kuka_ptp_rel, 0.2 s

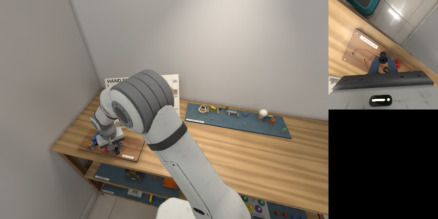R joints -62 41 98 0 40 -159, 326 496 63, 0 0 -100, -65 76 0, 23. Torso joints 556. Base. Camera 3 169 730, 69 16 -71, 23 -97 0

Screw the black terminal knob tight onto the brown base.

PTP_REL {A1 0.05, A2 0.54, A3 -0.06, A4 0.00, A5 -0.48, A6 -0.05}
GRIP(0.0)
